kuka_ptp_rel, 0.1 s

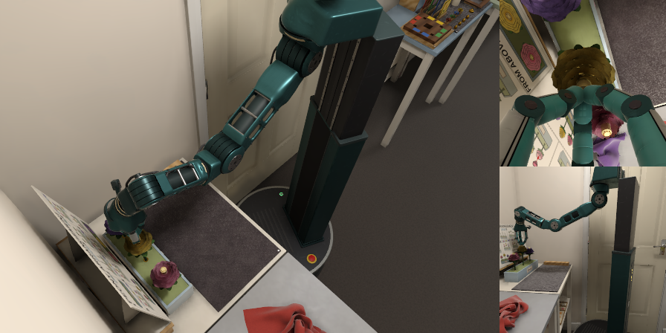R joints -28 54 63 -31 -91 -135, 627 224 249, 0 0 -100, -91 42 0, 0, tips 0 -7 153, 7 4 153, -7 4 153. Torso joints 732. Base. Camera 535 765 1249, -23 -53 -81, -94 34 5

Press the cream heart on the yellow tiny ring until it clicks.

PTP_REL {A1 0.04, A2 -0.30, A3 -0.09, A4 0.02, A5 0.32, A6 0.15}
